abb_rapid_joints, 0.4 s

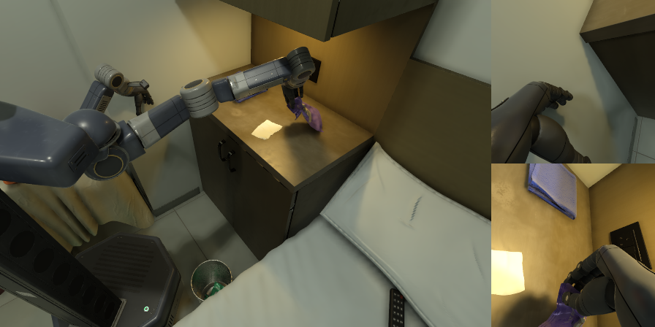R joints 43 98 71 28 -40 -91 -90, 510 -677 894, 8 -24 -97, 94 34 0, 3, tips 15 38 125, 22 58 127, 4 53 127, -13 58 123, -29 57 110. L joints -38 53 -1 81 -22 -103 28, 530 -76 798, 0 0 -100, -100 0 0, 96, tips 15 12 123, 21 -106 124, 4 -106 125, -13 -107 122, -28 -104 102. Torso joints 359. Camera -321 -631 1417, 69 10 -72, 14 -99 0
T_ROB_R: MoveAbsJ [43.2,98.0,71.1,27.8,-39.9,-91.0,-89.9], vmax, fine, tool0;
T_ROB_R: g_MoveTo 2.7;
T_ROB_R: Set_thumb [14.8,37.7,125.1];
T_ROB_R: Set_index [21.5,57.5,127.2];
T_ROB_R: Set_middle [3.6,53.4,126.7];
T_ROB_R: Set_ring [-13.2,58.0,122.7];
T_ROB_R: Set_little [-28.8,56.9,110.0];
T_ROB_L: MoveAbsJ [-38.2,52.9,-1.0,81.3,-22.2,-102.7,28.2], vmax, fine, tool0;
T_ROB_L: g_MoveTo 96.0;
T_ROB_L: Set_thumb [15.1,12.2,123.0];
T_ROB_L: Set_index [21.1,-105.8,124.2];
T_ROB_L: Set_middle [4.0,-106.3,125.3];
T_ROB_L: Set_ring [-12.5,-106.8,121.6];
T_ROB_L: Set_little [-28.1,-104.5,102.2];
Set_torso [359.0];

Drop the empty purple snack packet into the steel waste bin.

T_ROB_R: MoveAbsJ [40.0,97.4,70.5,34.3,-40.0,-93.8,-91.6], vmax, fine, tool0;
T_ROB_R: g_MoveTo 0.0;
T_ROB_R: Set_thumb [14.8,46.1,124.2];
T_ROB_R: Set_index [21.5,46.5,124.2];
T_ROB_R: Set_middle [3.7,46.8,125.6];
T_ROB_R: Set_ring [-12.2,49.1,121.5];
T_ROB_R: Set_little [-27.7,49.5,109.0];
T_ROB_L: Set_thumb [15.0,12.0,123.1];
T_ROB_L: Set_index [21.1,-105.6,124.2];
T_ROB_L: Set_middle [4.0,-106.2,125.3];
T_ROB_L: Set_ring [-12.6,-106.9,121.5];
T_ROB_L: Set_little [-28.2,-104.4,102.2];
